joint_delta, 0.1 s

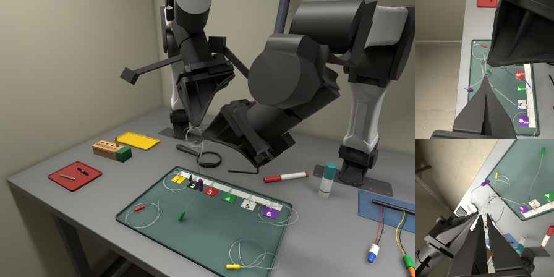R joints 41 15 65 64 79 -96, 420 0 255, 30 52 -80, -54 -60 -59, 7. L joints 17 23 66 72 51 103, 433 34 245, 5 -68 -73, -98 12 -18, 0. Camera 751 217 422, -77 -44 -46, -49 87 -1

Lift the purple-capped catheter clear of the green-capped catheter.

R500501500500500500498
